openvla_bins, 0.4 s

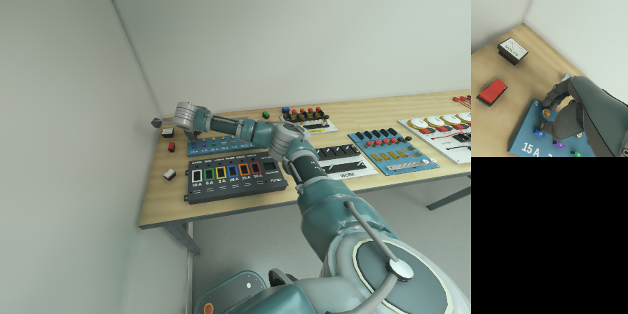R -189 -77 706, -1 65 76, -17 -75 64, 22, tips 15 28 124, 24 65 126, 6 65 125, -10 40 66, -21 39 59. Base. Camera 516, 0 -66 -75

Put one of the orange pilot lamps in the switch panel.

128 128 128 128 128 128 28 128 133 128 128 122 128 128 123 128 128 128 128 128 128 128 128 128 128
